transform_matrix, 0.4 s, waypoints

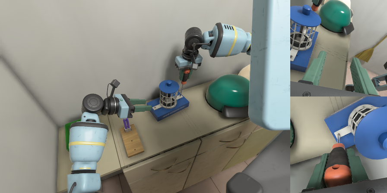R 591 -183 195, 9 -2 -100, 32 95 1, 31. L 535 93 218, -23 -90 -36, -96 15 24, 44. Base. Camera 168 308 690, 61 -36 -71, -56 -83 -6
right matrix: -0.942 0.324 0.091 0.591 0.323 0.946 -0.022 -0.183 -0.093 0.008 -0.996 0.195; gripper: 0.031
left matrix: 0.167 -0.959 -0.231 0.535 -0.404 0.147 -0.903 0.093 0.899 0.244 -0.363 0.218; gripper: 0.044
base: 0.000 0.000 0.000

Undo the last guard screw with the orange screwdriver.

right matrix: -0.389 0.917 0.093 0.591 0.919 0.392 -0.024 -0.182 -0.058 0.077 -0.995 0.196; gripper: 0.000
left matrix: 0.167 -0.959 -0.230 0.535 -0.402 0.147 -0.904 0.093 0.900 0.244 -0.361 0.218
